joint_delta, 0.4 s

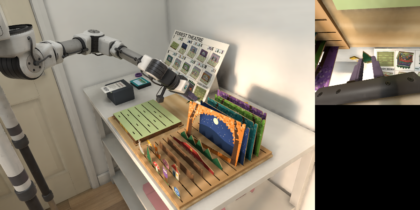R joints -41 86 103 114 -38 -69 83, 810 -137 90, 67 -6 -74, -12 98 -18, 23. Torso joints 679. Base. Camera 270 -867 591, 39 77 -50, 86 -50 -9

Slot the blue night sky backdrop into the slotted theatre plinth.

R491392442565574366217498 B500500500
